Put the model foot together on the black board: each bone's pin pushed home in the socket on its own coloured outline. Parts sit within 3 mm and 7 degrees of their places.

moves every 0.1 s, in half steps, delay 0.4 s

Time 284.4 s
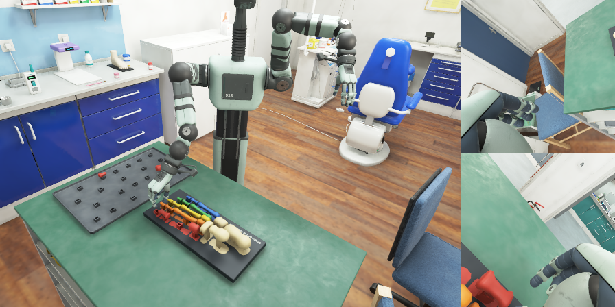C532 R440676443494600494431492428016t513519605i512559605m506537561r492534555e455580512 L603591497499600500497500600081t513510603i518411604m503411605r489410602e552537556

R437498552502538499500
R437498552501538497500
R438498554501538497500
R438500554502536499500e462506507
R437500552502536499500
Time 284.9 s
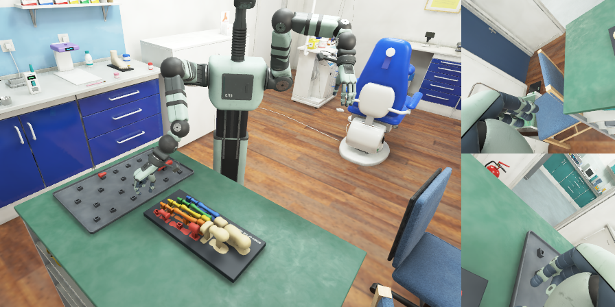C532 R423675456495600497410494456016t513519605i512559605m505536562r492534555e447577514 L602591496499600500497500600081t513510603i518411604m503411605r489410602e552537556

R437500552499538498500
R437498552499538498500
R438498554501538497500
R439498551499538498500
R439498551500536500500
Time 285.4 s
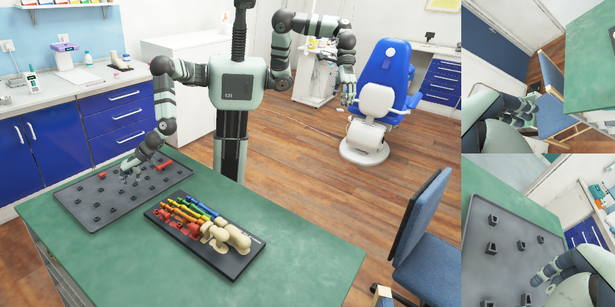C532 R406675470496600499401496490016t513519605i512559605m505536562r492534555e437578516 L602591496499600500497500600081t513510603i518411604m503411605r489410602e552537556

R437498552499536498500
R438498554499538498500
R438498554499538498500
R438498554499538498500
R439500553499536498500
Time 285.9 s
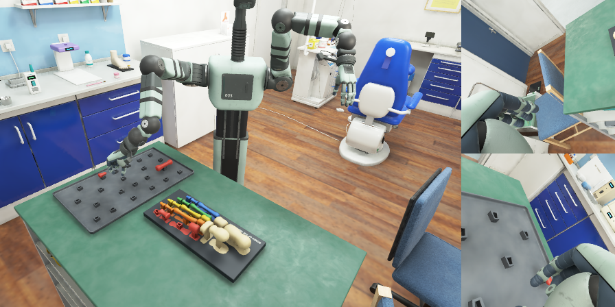C532 R388675485498600500404498528016t513519605i512559605m505536562r492534555e426579520 L602591496499600500497500600081t513510603i518411604m503411605r489410602e552537556

R444508549499536498500
R451518544500532500500
R470528527500522500500
R488532513500510500500
R500520504500504500500
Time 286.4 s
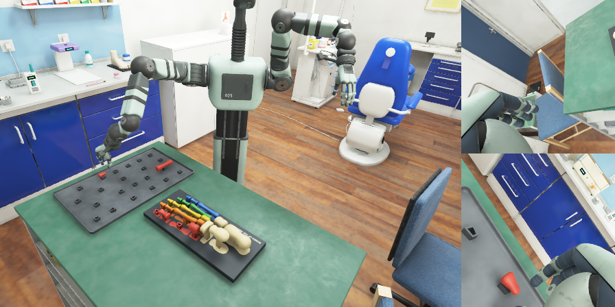C532 R373676496500600500417500556016t513519605i512559605m505536562r492534555e417582524 L602591496499600500497500600081t513510603i518411604m503411605r489410602e552537556

R503506503
hold
hold
hold
hold
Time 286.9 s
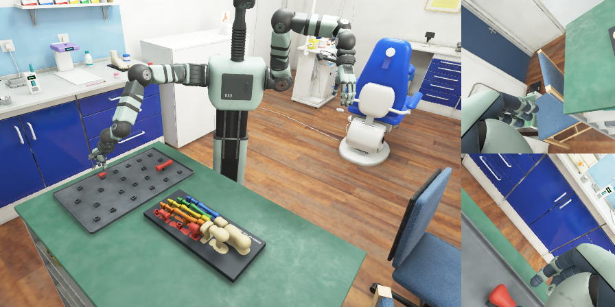C532 R369682500500600500424500565016t513519605i512559605m505536562r492534555e415589524 L602591496499600500497500600081t513510603i518411604m503411605r489410602e552537556

hold
R504496500
hold
R503498503
hold
hold
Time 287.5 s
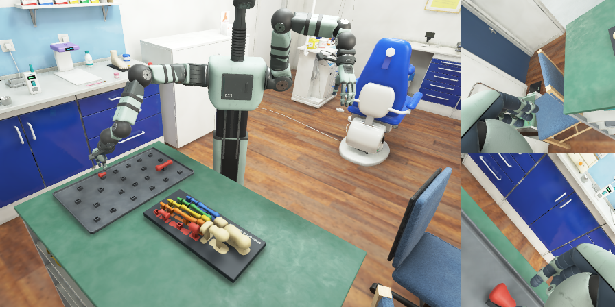C532 R369682500500600500424500564016t513519605i512559605m505536562r492534555e415589524 L602591496499600500497500600081t513510603i518411604m503411605r489410602e552537556

R501510502
R501522502500498500500
R503528501
R501528502
R501524502
R503518503
